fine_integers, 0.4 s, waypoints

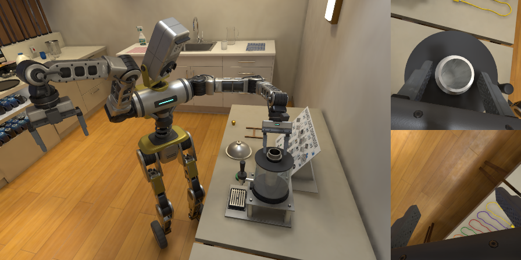R 345 -429 562, 0 0 -100, -10 100 0, 110. L 572 251 337, 41 -41 -82, -70 -71 0, 66. Base. Camera 1056 -349 941, -74 39 -55, 51 86 -8
34518,-42935,56175,-1514,31373,-23,11000,57210,25087,33690,25834,-10621,8190,6628,0,0,0

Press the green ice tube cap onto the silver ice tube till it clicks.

34511,-42936,56183,-1513,31372,-22,11000,55223,26974,36252,25840,-10773,8072,6628,0,3,-2
